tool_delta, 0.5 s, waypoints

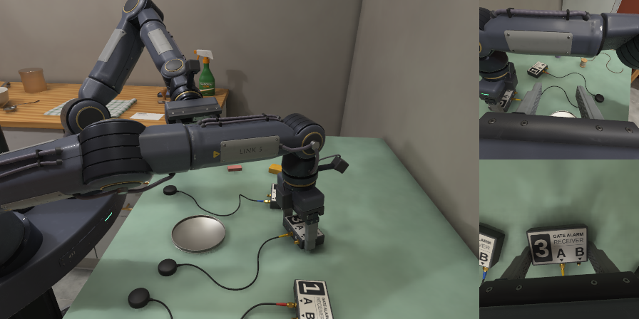R 131 449 541, 8 100 3, 34 0 -94, 85. L -62 265 562, 35 41 -84, -92 0 -39, 55. Camera 467, 0 46 89, 100 -1 0

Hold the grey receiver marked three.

R496502483500500500487 L500500500500500500482
